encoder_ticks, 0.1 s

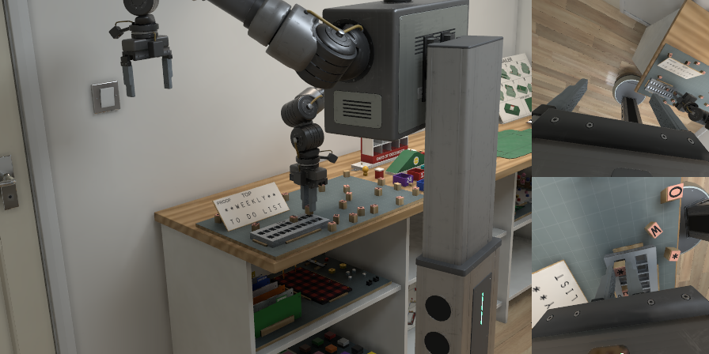R joints 69 21 -107 101 -70 -24 89, 413 -147 62, 0 0 -100, -98 17 0, 19. L joints 130 27 -127 89 -75 35 145, 563 289 472, 0 0 -100, 0 -100 0, 110. Torso joints 882. Base. Camera -715 1408 750, 61 -74 -30, -78 -63 -4
2830,2288,834,3200,1257,1773,3058,19,3526,2359,604,3061,1198,2447,3697,110,882,0,0,2048

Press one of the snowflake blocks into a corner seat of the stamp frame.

2819,2285,831,3184,1269,1767,3043,10,3526,2360,604,3061,1198,2446,3696,110,883,0,0,2048
